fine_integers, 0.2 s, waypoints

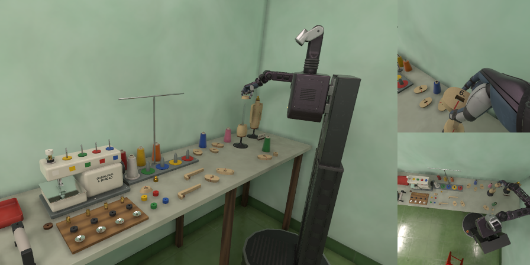R 413 -334 364, 14 46 -87, 97 -26 2, 30, tips 13 6 105, 12 60 105, 5 37 53, -8 36 47, -18 35 43. Base. Camera 91 1348 625, 34 -89 -30, -93 -37 5
41345,-33441,36441,-22052,-17080,-5892,3023,1275,606,10464,1216,6045,10525,534,3732,5286,-803,3556,4737,-1819,3456,4306,0,0,0

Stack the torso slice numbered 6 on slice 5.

41788,-34898,35017,-23049,-15995,-6150,1476,1346,2228,10359,1502,4466,10137,534,3733,5278,-813,3482,4786,-1793,3459,4302,5,2,1
